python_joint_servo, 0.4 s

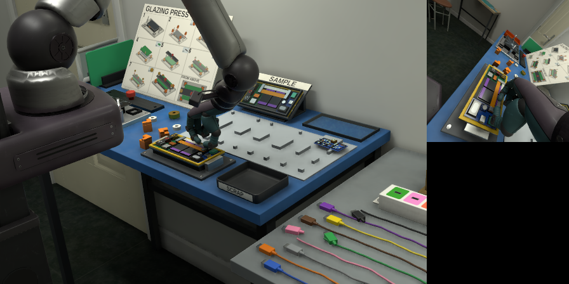R joints -12 60 -25 108 -102 -63 17, 417 59 31, -4 5 -100, -3 100 5, 4, tips 18 33 107, 18 61 108, 6 43 74, -10 40 66, -21 39 59. Torso joints 762. Base. Camera -308 -952 617, 54 73 -42, 78 -63 -8
arm.servo_j([-0.203, 1.049, -0.434, 1.884, -1.774, -1.102, 0.293])
arm.gripper.move(0.004)
arm.move_thumb(0.018, 0.033, 0.107)
arm.move_index(0.018, 0.061, 0.108)
arm.move_middle(0.006, 0.043, 0.074)
arm.move_ring(-0.010, 0.040, 0.066)
arm.move_little(-0.021, 0.039, 0.059)
torso.move(0.762)
base.move(0.000, 0.000, 0.000)

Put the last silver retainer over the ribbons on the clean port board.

arm.servo_j([-0.197, 1.058, -0.428, 1.881, -1.768, -1.103, 0.283])
arm.move_middle(0.006, 0.044, 0.074)
arm.move_ring(-0.010, 0.040, 0.065)
